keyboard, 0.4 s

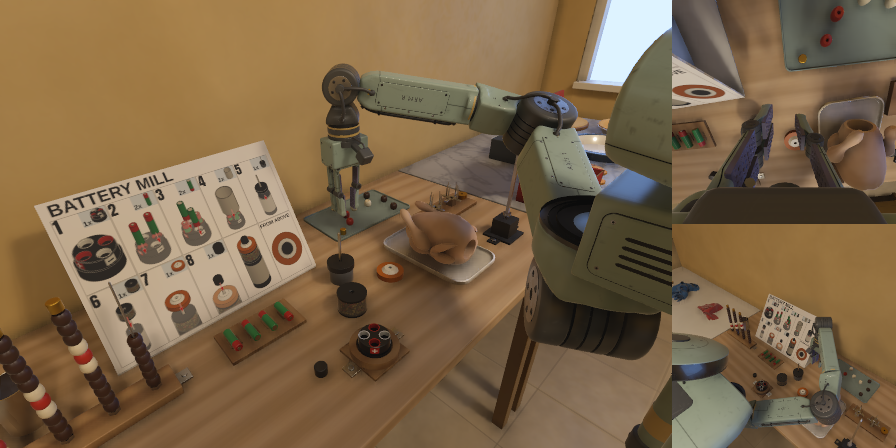R 3 373 734, 0 100 0, 85 0 53, 28. Base. Camera 510, -3 50 86, 100 5 0

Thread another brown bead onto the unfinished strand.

> d50 f31 w78 e2
